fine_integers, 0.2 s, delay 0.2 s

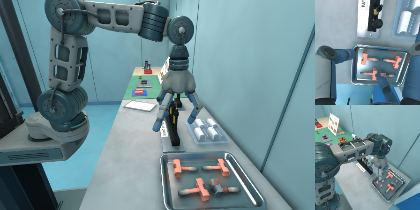R 571 -146 197, 3 0 -100, 73 -68 3, 74, tips 0 -46 157, 124 0 138, 0 47 158, -124 0 138. Base. Camera 446 -592 435, 11 91 -40, 99 -12 0
57127,-14613,19686,28619,12546,454,7441,0,-4595,15745,12403,0,13813,0,4746,15763,-12402,0,13789,0,0,0

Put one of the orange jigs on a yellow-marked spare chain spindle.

56397,-17614,16697,31053,3752,656,7039,0,-4520,15753,12372,0,13791,0,4469,15770,-12419,0,13825,-4,0,-1
